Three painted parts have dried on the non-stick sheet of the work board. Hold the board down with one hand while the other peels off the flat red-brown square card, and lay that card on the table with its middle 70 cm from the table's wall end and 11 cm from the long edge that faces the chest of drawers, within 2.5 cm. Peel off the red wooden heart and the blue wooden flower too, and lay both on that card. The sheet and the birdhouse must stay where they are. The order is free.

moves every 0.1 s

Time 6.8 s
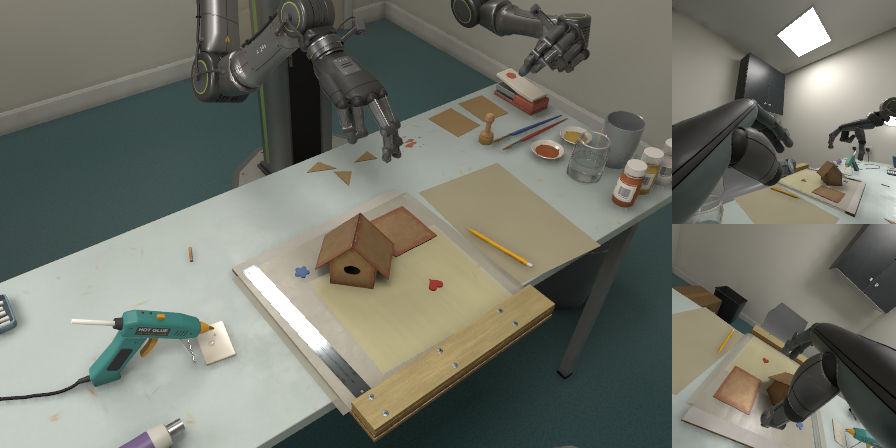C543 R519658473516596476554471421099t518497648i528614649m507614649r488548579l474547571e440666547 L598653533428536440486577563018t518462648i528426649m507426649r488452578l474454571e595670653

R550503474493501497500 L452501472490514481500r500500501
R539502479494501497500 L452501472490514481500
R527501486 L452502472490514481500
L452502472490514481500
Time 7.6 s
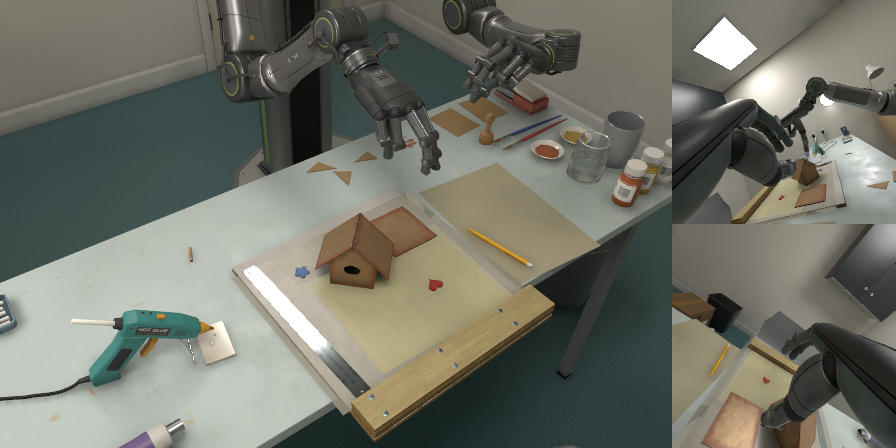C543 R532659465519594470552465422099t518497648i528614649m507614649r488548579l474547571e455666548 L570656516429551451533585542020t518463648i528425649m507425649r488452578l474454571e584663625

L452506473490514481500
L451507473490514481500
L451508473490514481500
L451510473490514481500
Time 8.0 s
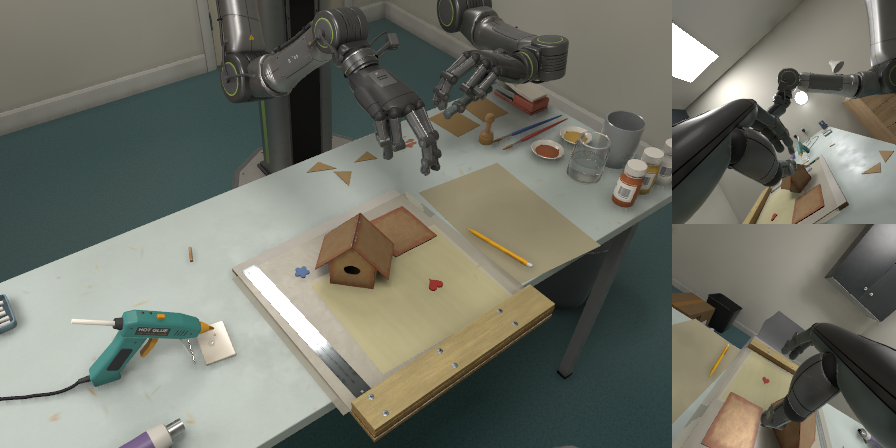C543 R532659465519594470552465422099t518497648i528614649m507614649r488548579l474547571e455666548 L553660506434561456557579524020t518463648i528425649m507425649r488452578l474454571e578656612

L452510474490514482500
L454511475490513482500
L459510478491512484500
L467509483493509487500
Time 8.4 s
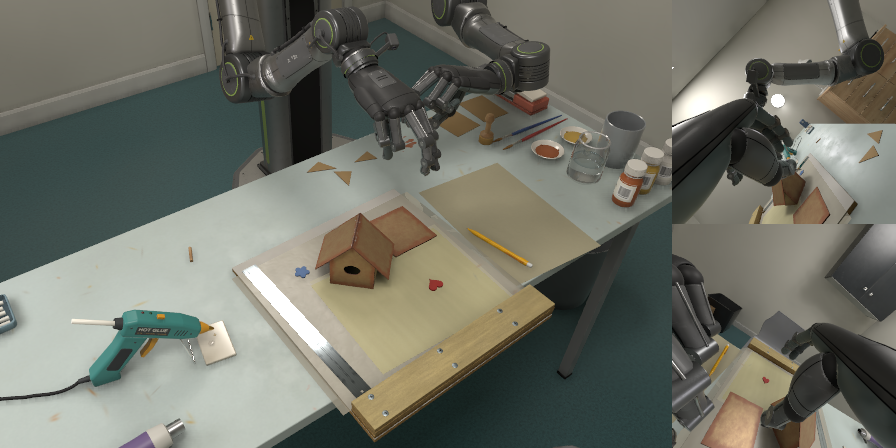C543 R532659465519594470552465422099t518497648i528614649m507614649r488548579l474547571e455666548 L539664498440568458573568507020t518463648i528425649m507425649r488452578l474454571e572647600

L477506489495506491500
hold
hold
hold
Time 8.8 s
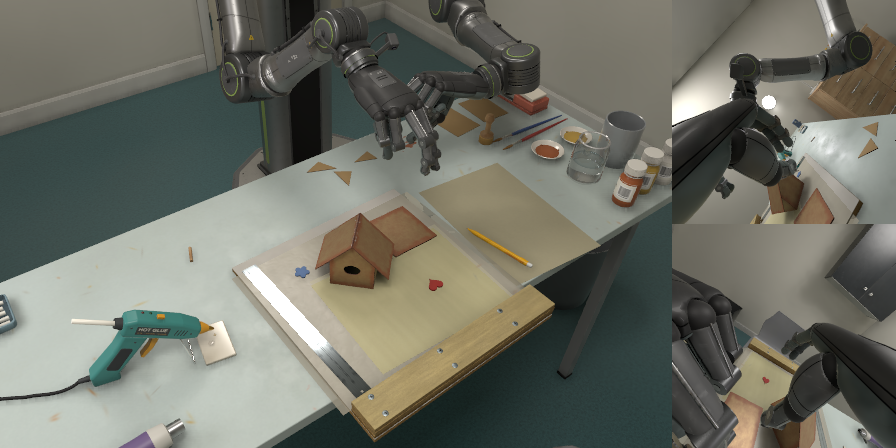C543 R532659465519594470552465422099t518497648i528614649m507614649r488548579l474547571e455666548 L535666496443570458577564502020t518463648i528425649m507425649r488452578l474454571e569643596

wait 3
L500498502
R500498502 L500497503
hold
hold
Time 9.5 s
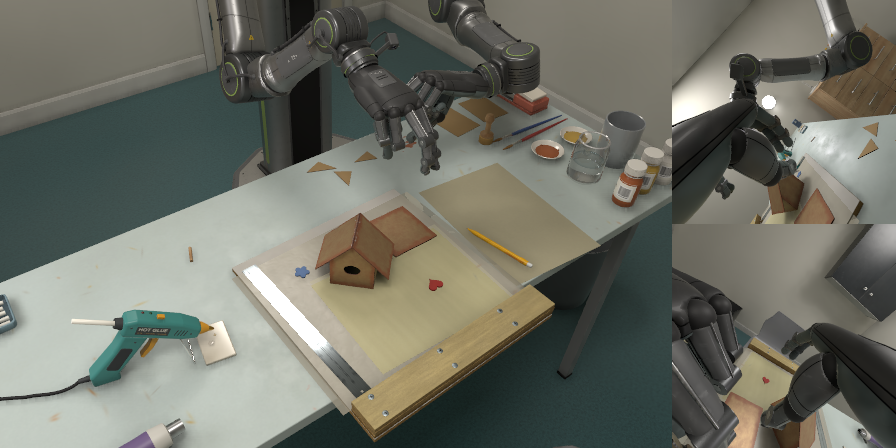C543 R532659465519594470552465422099t518497648i528614649m507614649r488548579l474547571e455666548 L534665496443570458577564502020t518463648i528425649m507425649r488452578l474454571e569643596

R500498502
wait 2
R501500501 L500500502
R501505501e501505499 L500505502e503502497
R500513501e501513499 L500513502e503510497
R500522502e500522500 L500522502e503517497
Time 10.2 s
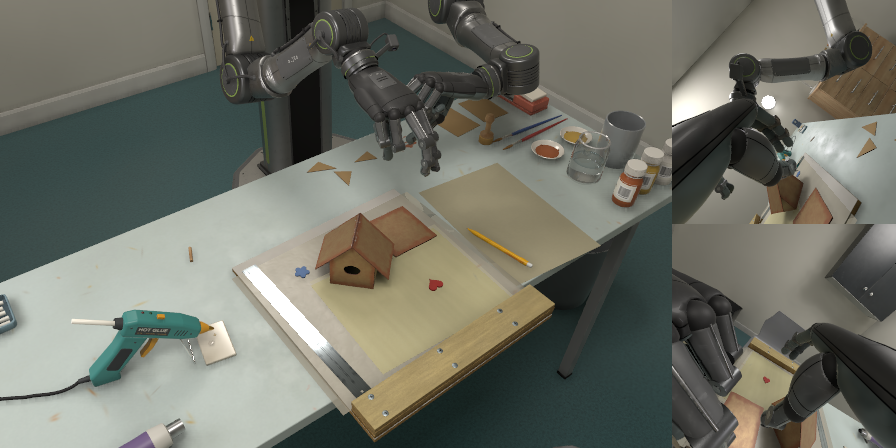C543 R532660465519594470552465422099t518497648i528614649m507614649r488548579l474547571e455667548 L534666496443570458577564502020t518463648i528425649m507425649r488452578l474454571e569644596

R500529501e500527501 L500529501e503521497
R500531501e500528502 L500531501e503523497
R500529501e500528501 L500529502e503523497
R500526502e501527500 L500526502e502523497
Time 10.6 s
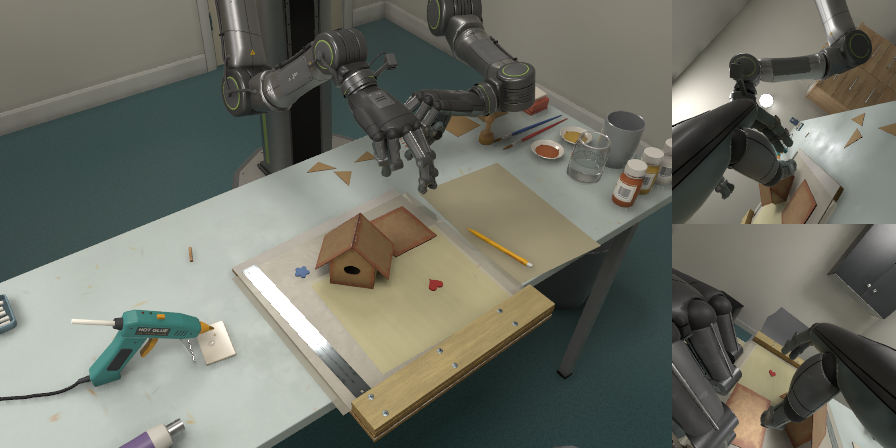C543 R532670465519594471552465422099t518497648i528614649m507614649r488548579l474547571e455676549 L534677496443570458577564502020t518463648i528425649m507425649r488452578l474454571e569652596

R501524502e501526499 L500524502e502523497
R501524502e501526498 L500524502e502523497
R501524501e501526498 L500525502e502523497
R500524501e501526498 L500524502e502523497
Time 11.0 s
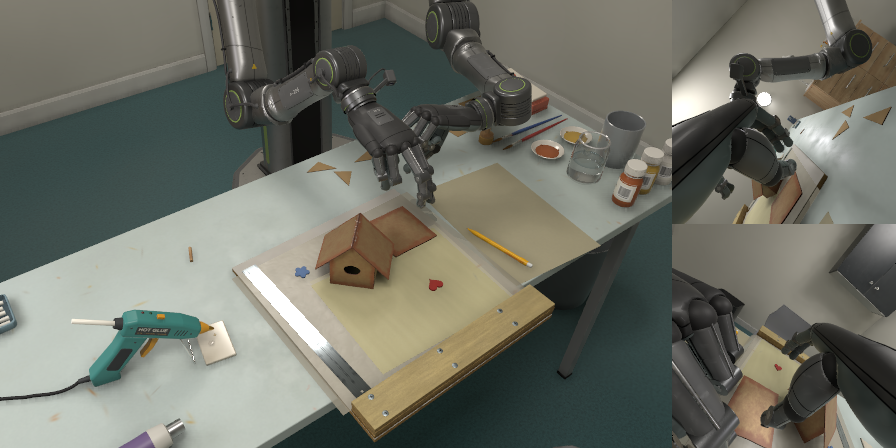C543 R532678465519594470552465422099t518497648i528614649m507614649r488548579l474547571e455684549 L534685496443570458577564502020t518463648i528425649m507425649r488452578l474454571e569660596

R500520501e501524496 L500520502e502523497
R500513501e501518495 L500512502e502518497
Re501510495 Le502510497
L500501502
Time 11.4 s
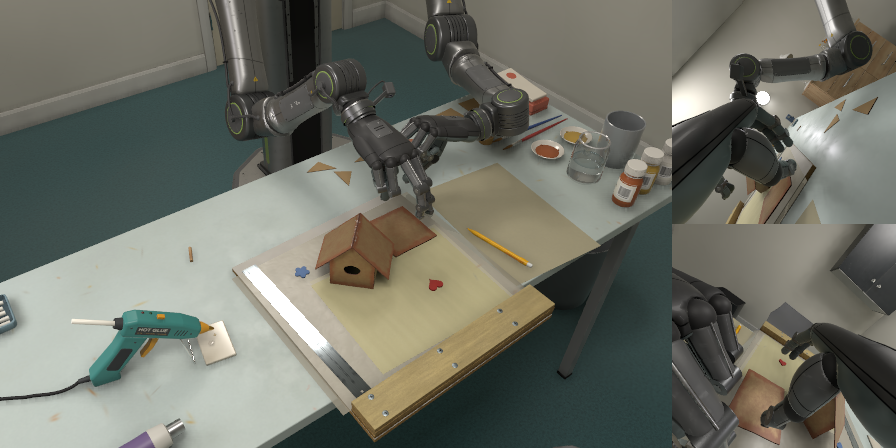C543 R532684465519594470552465422099t518497648i528614649m507614649r488548579l474547571e455690548 L534690496443570458577564502020t518463648i528425649m507425649r488452578l474454571e569667596

hold
hold
hold
R501502501502500501500 L498503500t500497500i500502500m500504500
R501506501505500503500 L496507498t500495500i500504500m500506500
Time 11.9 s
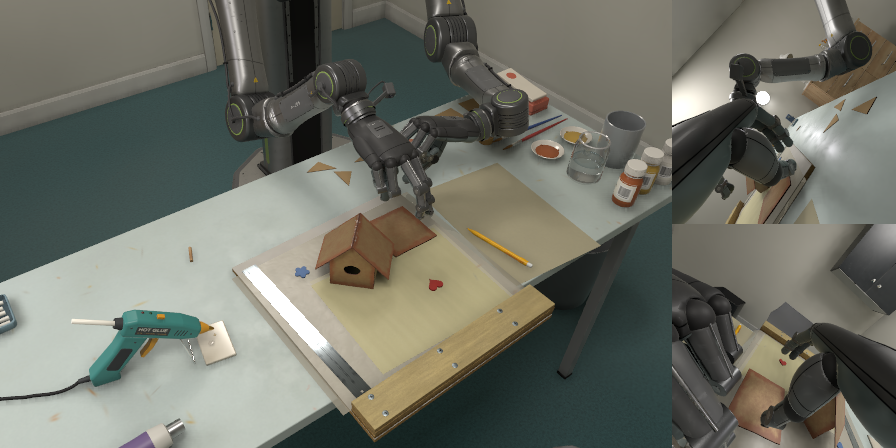C543 R532684465519594471552465422099t518497648i528614649m507614649r488548579l474547571e455691548 L534691496443570458577564502019t518463648i528426649m507426649r488452578l474454571e569668596

R503513500510500507500 L492513496500501499500t500495500i500504500
R504519499514500510500 L490517495t500495500i500505500m500506499
R505524498517500512500 L490518495t500496500i500505500m500506500
R506525498518500512500 L493517497t500496500i500505500m500505500
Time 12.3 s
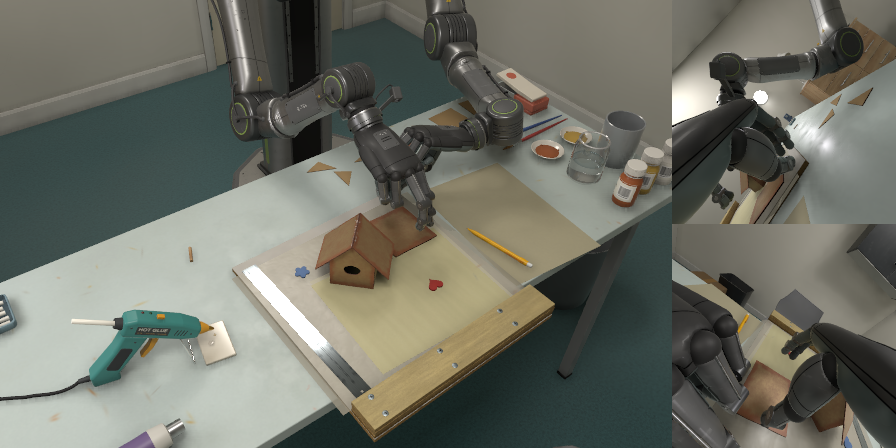C543 R533690465511598483555480419099t518497648i528614649m507614649r488548579l474547571e459687544 L532696494443571459577563502006t518457648i528431649m507434649r488452578l474454571e568665593

R505523499516500510500 L496513499t500496500i500505500m500505500
R503520500512500508500 L498510501t500496500i500505500m500504500
R501516500 L499509502t500499501i500505500
R501513500 L499508502t501504501i500501500m500502499
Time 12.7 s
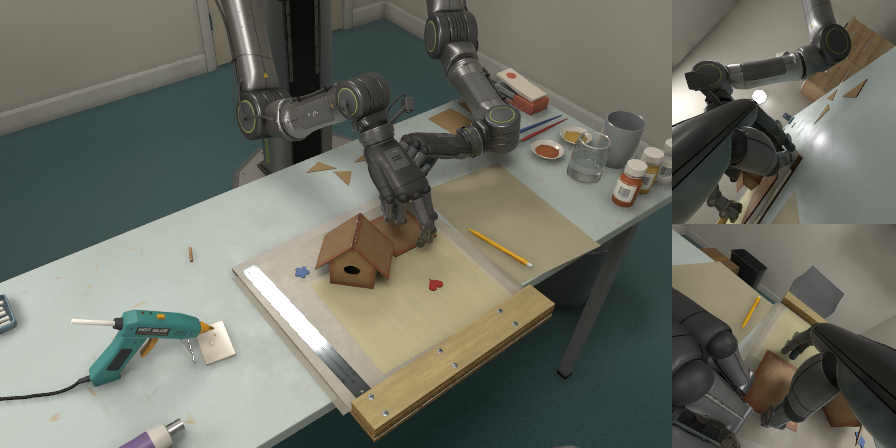C543 R533697466501600498556498417099t518497648i528614649m507614649r488548579l474547571e463683539 L531699493443571458577563501000t517447647i528437650m508437650r488452578l474454571e568663592

R501509501 Lt502496499i499505498m499507497r500500499l501499499
R500507501 Lt503485494i497511496m499513494r500500497l501499497
R500505501 Lt505475488i496516493m498518490r500500496
Lt506474486i496516492l501500497
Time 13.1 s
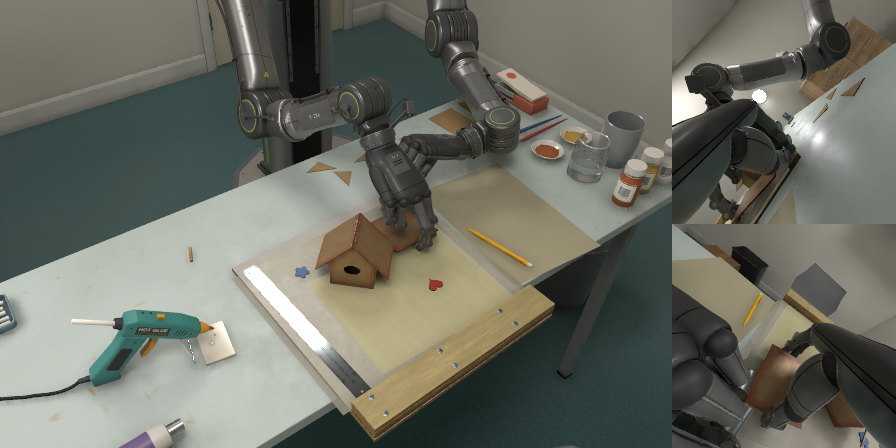C543 R534698465501600498556498417099t518497648i528614649m507614649r488548579l474547571e463684540 L531699493443571458577563501000t516444645i528439649m509437650r488452576l475453569e569663592

R500505501501500500500t500501500 Li496515493r500500497l501499497
Lt504477489i496514494m494519490r500500497
Rm500501501 Lt503482492i496511495m495517491r500500497l500500497
Rt500502500 Lt502487495i497509496m495514493r500499497l500500497
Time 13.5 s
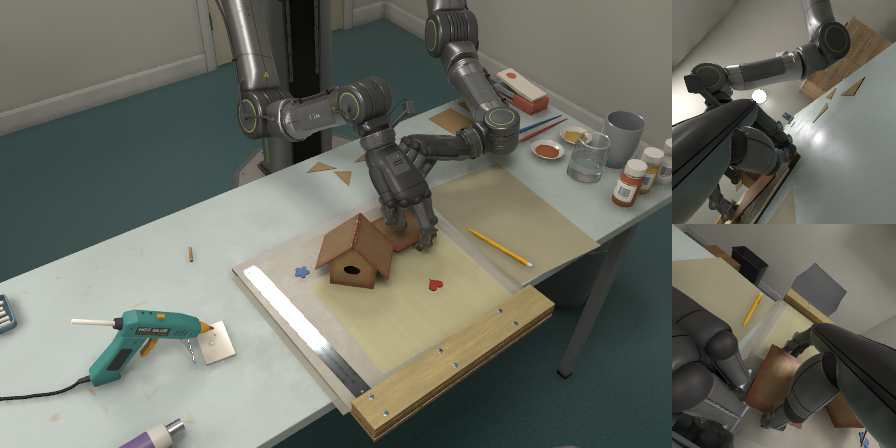C543 R534698465501600499556498417100t518496648i528614649m507614649r488548579l474547571e463683540 L531699493443571458577563501000t518443645i529440649m511436651r489452572l475452565e569663592

R499504501 L499504502501500500500t502492497i497506497m495512494l500499498
R499502501m501502501 Lt501497500i498504499m496510496r499498499
R499499501t500504500i500498500m500498501 Lt501501501i499503499m499508497r499499501l500500501
Rt500506500i500495500m500494500 L499503501r500500502l500501503
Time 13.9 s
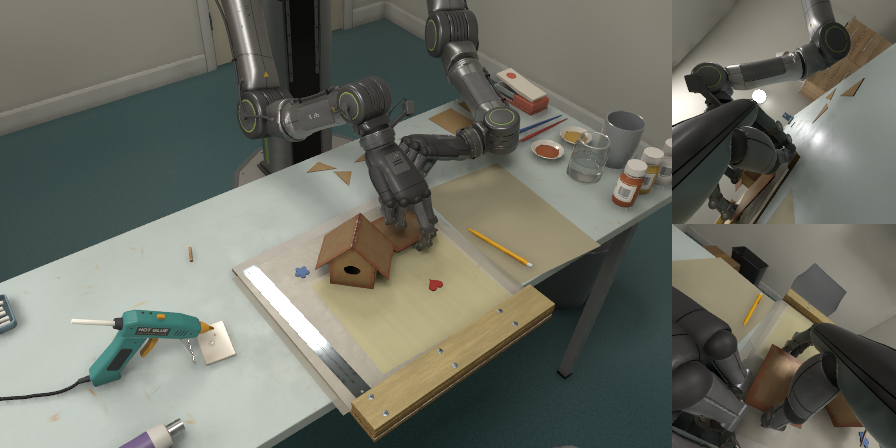C543 R533698466501600498556498417099t518497648i528614649m507614649r488548579l474547571e463684540 L531700493443571458577563501000t517443645i529438649m508436651r488451571l475451564e569663592

R500499501t500509500i500492500m500490500 Lm499507496r500500503
Rt500500501i500501500m500488500 Lt502500500m499508496
R500499501t500502500i500499500m500493500 Lt502499499i498506498m499509495
Rt500507500i500497500m500501500r500500499l501500499 Lt502498499
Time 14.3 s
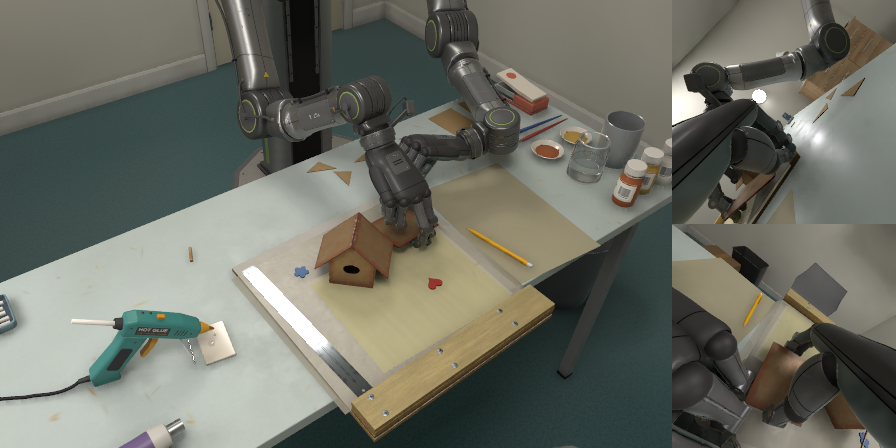C543 R533698466501600499556499417088t518501648i528611649m507603649r488548579l474547571e463683539 L531700493443571459577563502000t517443645i529438649m508435651r488451573l474453566e569663592

Rt501512500i500493500m500501500r500500496l501500497 Lt502496499m499510495r500500499
Ri500494500 Lt501501501i498504499m499508497
Rt500508500i500495500m500497500r500500496l501500497 Lr500501500
Ri500495500m500496500r500500497l501500497 Lr500500501l501500501
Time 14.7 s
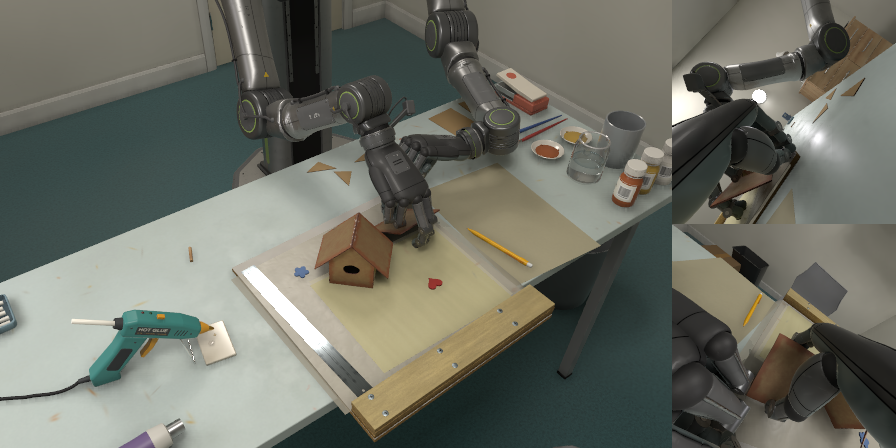C543 R533698466501600499556499417074t518512648i528604649m507604649r488548575l475547568e463683539 L531700493443571459577563501000t517443645i528437650m508436651r488451573l474453566e569663592

Rt500505500m500496500r500500497 Lt501500500i499505498
Rt500505500i500495500m500496500r500500497l500500497 Lt502499500m499508496
Rt500506500i500495500m500497500r500501497l500501498 Lt502498500i499506498
R500498501498500499500m500497499l500501498 Lt502497499m499510495r500500499l500500499
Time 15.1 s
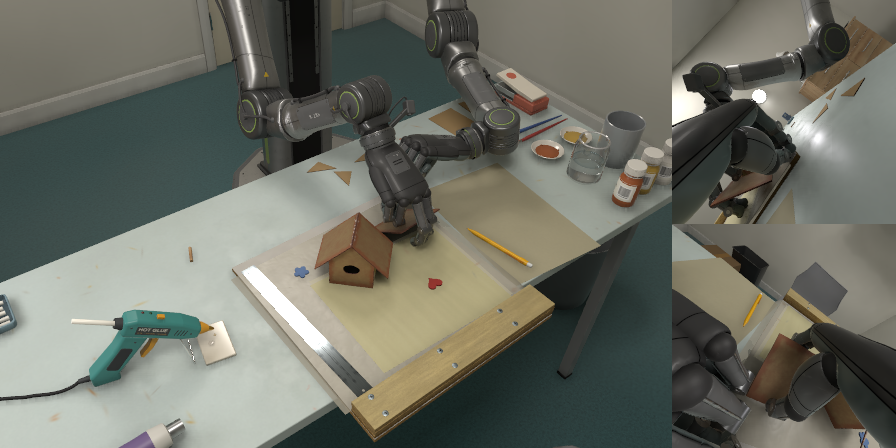C543 R533698466501600500556499417068t518514648i528600649m507599649r489548571l475547565e463683539 L531700493443571459577563501000t517443645i529438650m507436651r488451574l475453567e569663592

R500496501497500498500t500507499i500496500 Lt501501500i498504498m500508496
R499493502495500497500m500498500r499502499l500501499
R499490502494500496500t500504499 Lt501502501r500500501l500500501
R500488502494500496500t500502500i500498500r500501501l500500501 Lt502501501m499507497
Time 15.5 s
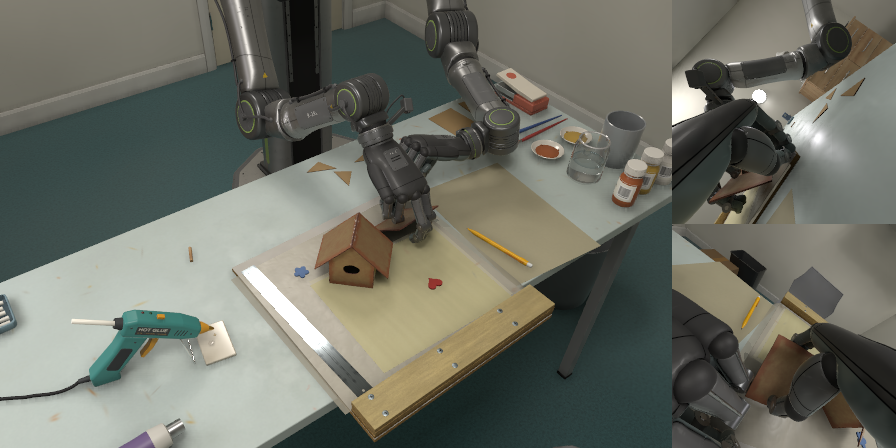C543 R533696466503600496555495417060t518519647i528597649m507597649r488549570l474549563e462684540 L531700493443571459577563501000t517444645i528437649m508436651r488451573l474453566e569663592

R500488501495500497500t500497500i500501500m500501500r500500502 Lt502499500i499505498m499507496
R500491501t500495500i500501500m500501500r500498509l501498508 Li499506498m499508496r500500499l501500500
Rt500494500i500502500m500502500 Lt502498499l501500499
Lt502497499i498507498m499510495
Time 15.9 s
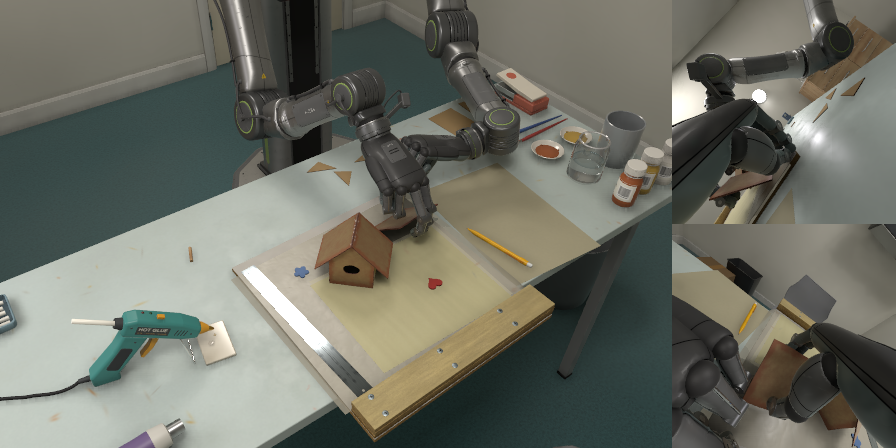C543 R533694466506599491555490417065t518515647i528597649m507597649r488548577l475547570e461685541 L531700493443571459577563502000t517443645i529438649m508436651r488451574l475453567e569663592

R500498501 Lt501502501i499504499m499508497
hold
R500499501 L500499502500500500500r500500501l500500501
hold
hold
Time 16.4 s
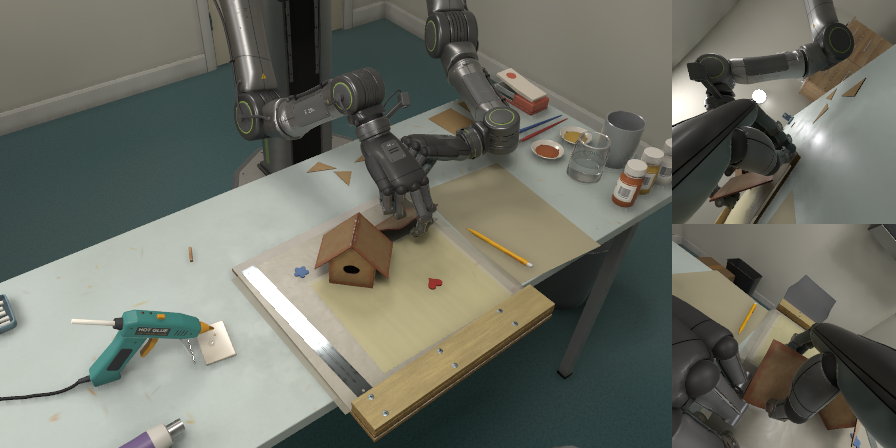C543 R533693465506599491555490417067t518513647i528598649m507598649r488548579l475547571e461685541 L531699493443571459577563501000t517444645i529438649m507437651r489451574l474453567e568663592

Lt501499500i498504498m500506496
Li498505498m500507496
Rt500498500i500502500m500502500 Lt502497499r500500499l500500499
R501500501t500495500i500505500m500505500 L500503501t501502501i499503499m500505497r500500497l501499497
R501500500501499501500t500492500i500509500m500508500 L500504501t501504501i500502499m499504498
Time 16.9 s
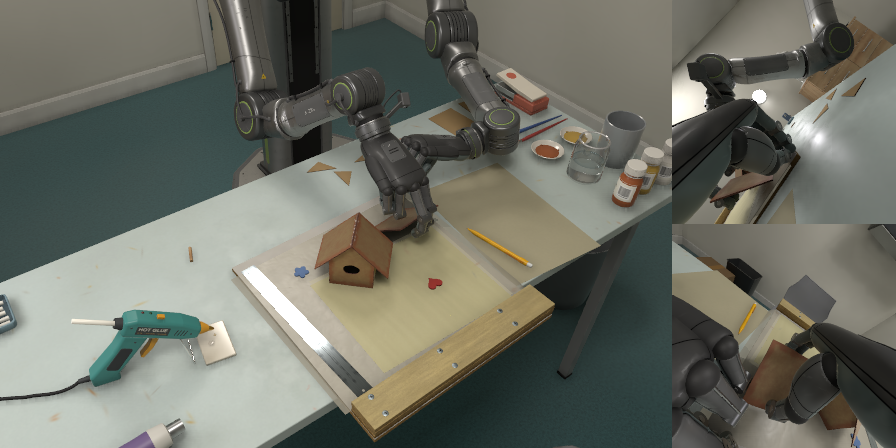C543 R533694466506599491555490417073t518510647i528601649m507601649r488548579l475547571e461685541 L531699493443571459577564501000t517444645i528438649m508436651r489451572l475452566e569663592

R502501499501498501500t500490500i500510500m500510500 Lr499499498
R502501498502497501500t500489500i500511500m500511500 L500504502t502497498i499506498m498508496r499500500l500500501
R502502498502496501500t500488500i500510500m500511500 Lt502493497i498508497m499510495l500500501
R502502498502496501500t500488500i500511500m500511500 Lt502498499i498506498m500509496
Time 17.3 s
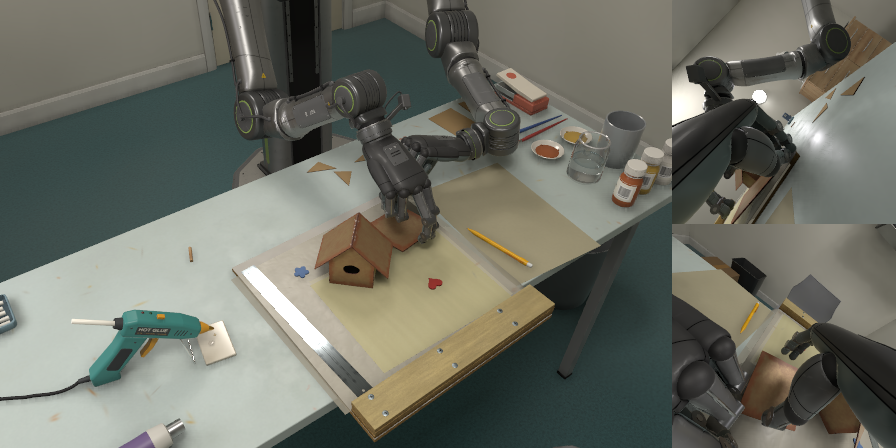C543 R534694465505600494558492419101t517496648i528615649m507615649r488548579l475547571e462684540 L531700493443571459577564501000t517443644i529438649m506437650r488451572l474452565e569663592

R502502498502496501500t500490499i500509500m500511500 Lt502502502i498503499m501506498r500500501
R503502499502496501500m500507500 Lt501502502i498504499m501507498l501501501
R503502499i500503500 L500503502m500507497r500500502
R503501499501497501500 Ll501501501
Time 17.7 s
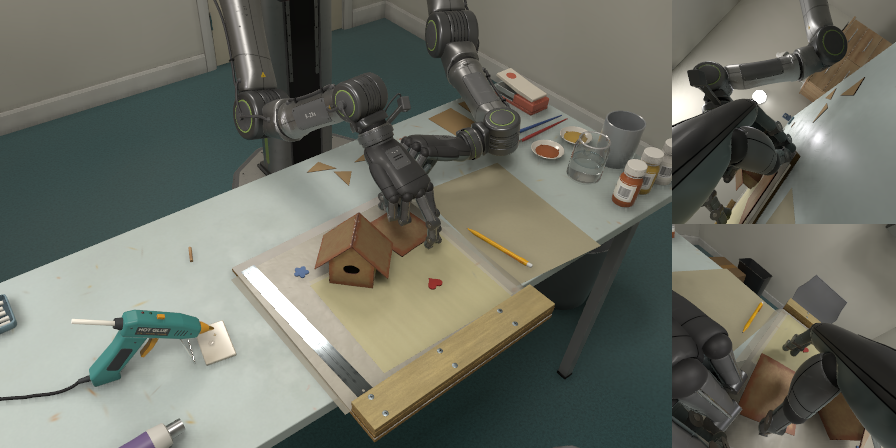C543 R535695464504600496561494421114t517489647i529623649m507623649r488548579l475547571e462683538 L531700493442570458577564501000t517443645i529437650m508436651r488451573l475453566e569663592

R502502499501497501500 Ll500500501
R501502499t500499501
R501503499502498501500
R501503499502498502500 Lt501502501
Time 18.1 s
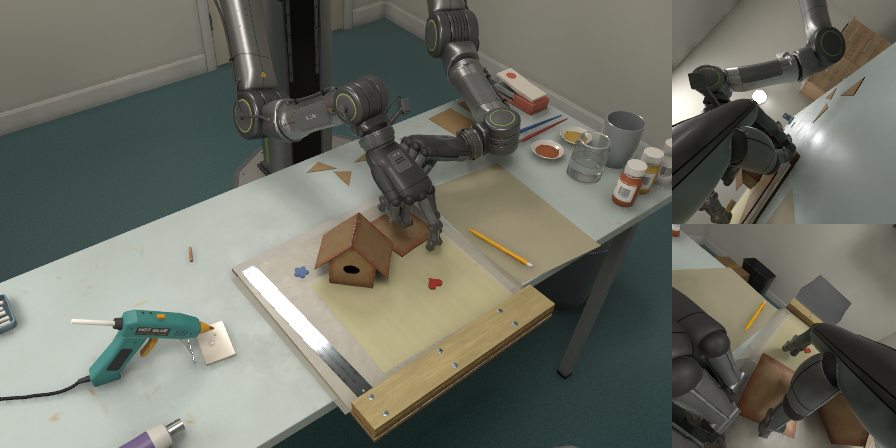C543 R535696464503600497563496423114t517487647i528622649m507623649r488548579l475547571e462682537 L531700493442570459577564501000t517443645i529437650m508436651r488451574l474453567e569663592

hold
R501502500501498501500
R501502500501498501500
hold
